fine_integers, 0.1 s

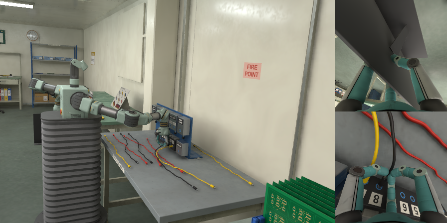R 606 -334 39, 5 0 -100, -2 100 0, 2, tips 0 -15 133, 6 4 132, -4 3 133. L -65 678 51, -2 25 -97, 3 -97 -25, 0, tips 0 7 146, 5 -6 146, -4 -6 145. Base. Camera -178 -2113 650, 40 90 -18, 91 -40 6
60594,-33396,3905,-310,30865,42,228,0,-1457,13275,641,362,13238,-445,321,13282,-6474,67770,5107,-28845,-512,171,0,0,675,14647,465,-613,14629,-430,-630,14518,0,0,0

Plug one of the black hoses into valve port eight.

61072,-33504,3951,-309,30071,13,0,0,-758,12876,-209,-139,12588,405,-230,12532,-6401,67686,5471,-28816,-504,180,5740,0,-3070,11405,-3538,2080,9710,3363,1969,9904,7,-1,5
